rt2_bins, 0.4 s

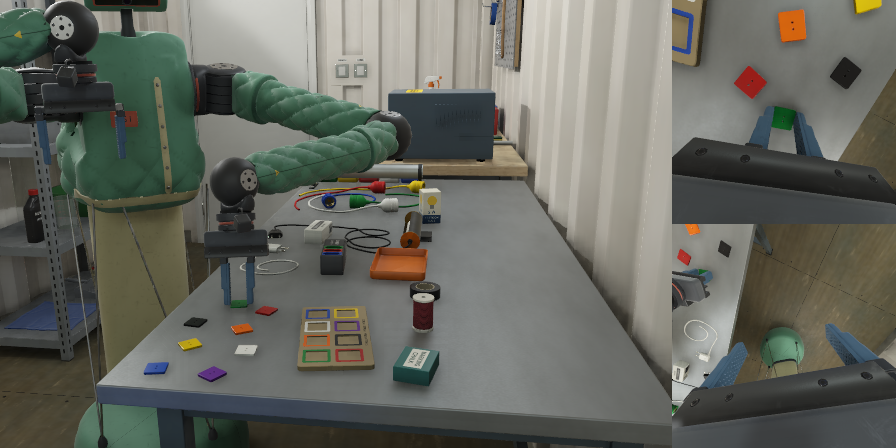R 684 -183 274, 0 0 -100, 0 -100 0, 110. L 821 36 15, 24 -9 -97, -38 -92 -1, 29. Camera 1857 -263 429, -87 42 -25, 43 90 -2

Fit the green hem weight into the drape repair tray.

0 128 128 128 128 128 128 0 136 129 145 128 128 128 255
